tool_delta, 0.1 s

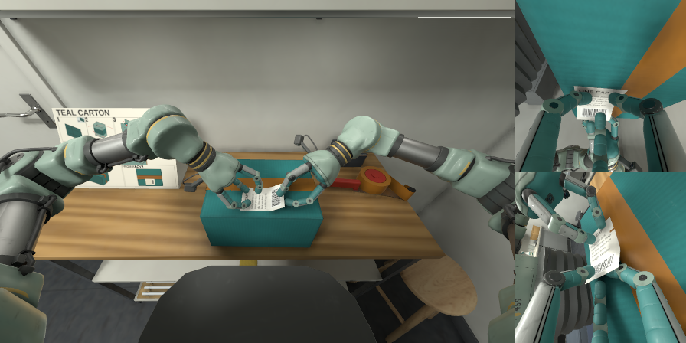R 71 377 295, -78 53 -34, 49 85 21, 19, tips 0 -18 146, 15 9 146, -15 9 146. L -21 377 299, 57 82 7, -51 29 81, 30, tips 0 23 146, 20 -11 147, -20 -11 147. Base. Head 0 45. Camera 1368, 0 71 71, 100 0 0

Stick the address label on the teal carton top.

R496508480499501501507t500496500i503501500m497502500 L502501504500500499511t500511503i506498502m500500500 B500500500 E499500
